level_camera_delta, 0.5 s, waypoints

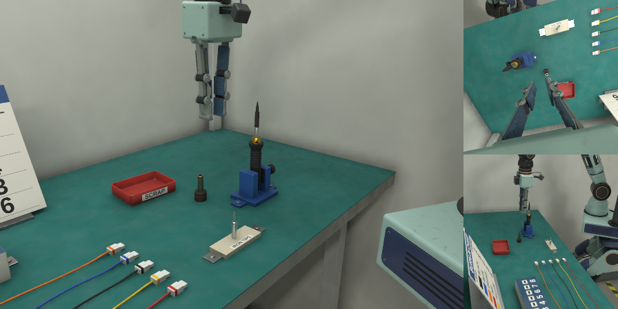R -33 169 735, -1 100 2, -63 1 -77, 26. Camera 361, 0 34 94, 100 -1 0

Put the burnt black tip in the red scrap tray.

R580468512499500499500
